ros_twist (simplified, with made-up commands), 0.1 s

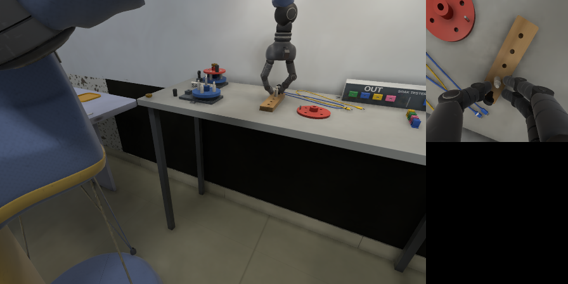R 853 -189 900, 0 1 -100, -64 77 0, 20, tips 0 -22 176, 15 21 178, -15 20 178. Base. Camera 34 -637 1152, 62 62 -48, 70 -71 -2

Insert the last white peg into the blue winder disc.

twist: {linear: {x: 0.000, y: 0.000, z: 0.000}, angular: {x: 0.00, y: 0.00, z: 0.00}}
gripper: {position: 0.015}
thumb: {thumb_x: 0.000, thumb_y: 0.039, thumb_z: 0.001}
index: {index_x: 0.000, index_y: -0.041, index_z: 0.001}
middle: {middle_x: 0.000, middle_y: -0.040, middle_z: -0.001}
cmd_vel: {linear: {x: 0.000, y: 0.000}, angular: {z: 0.00}}
